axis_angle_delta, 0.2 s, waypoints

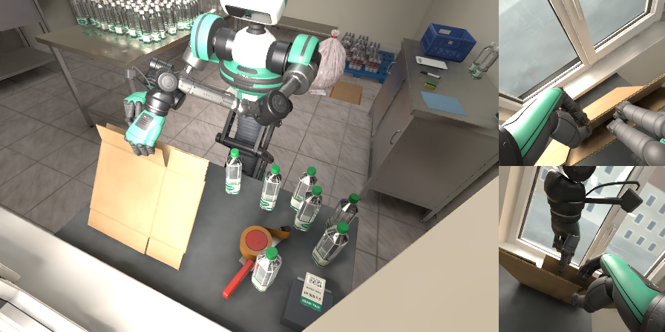R 543 -142 322, 47 22 -85, 88 -4 48, 32, tips 15 23 125, 24 70 126, 6 70 125, -10 40 66, -21 39 59. L 612 -91 310, -10 -17 -98, -99 8 9, 0, tips 16 -25 123, 20 -38 121, 5 -38 120, -10 -43 56, -22 -42 51. Base. Camera 971 354 792, -66 -22 -72, -40 91 8

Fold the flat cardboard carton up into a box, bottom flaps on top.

right position: 1.5 0.2 -1.9; rotation: 0.38 -0.16 0.91 1.0; gripper: 2.2; thumb: 0.0 0.5 0.0; index: 0.0 -0.7 0.0; middle: 0.0 -0.5 0.0; ring: 0.0 0.0 0.0; little: 0.0 0.0 0.0
left position: 0.0 0.0 0.0; thumb: 0.2 -3.0 -1.1; index: -0.4 1.0 -0.7; middle: -0.2 1.0 -0.8; ring: 0.0 0.0 0.0; little: 0.1 0.1 0.1
base: 0.0 0.0 0.0
